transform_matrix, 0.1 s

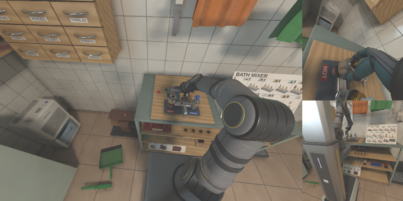R 485 72 871, 0 0 -100, 61 79 0, 45, tips 12 10 105, 17 69 105, 4 68 105. Base. Camera 16 166 1405, 63 6 -77, 9 -100 0
matrix: -0.795 0.607 -0.001 0.485 0.607 0.795 -0.002 0.072 0.000 -0.002 -1.000 0.871; gripper: 0.045; thumb: 0.012 0.010 0.105; index: 0.017 0.069 0.105; middle: 0.004 0.068 0.105
base: 0.000 0.000 0.000

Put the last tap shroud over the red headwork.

matrix: -0.795 0.607 -0.001 0.484 0.607 0.795 -0.002 0.072 -0.001 -0.002 -1.000 0.864; gripper: 0.030; thumb: 0.013 0.026 0.103; index: 0.017 0.060 0.104; middle: 0.003 0.062 0.104
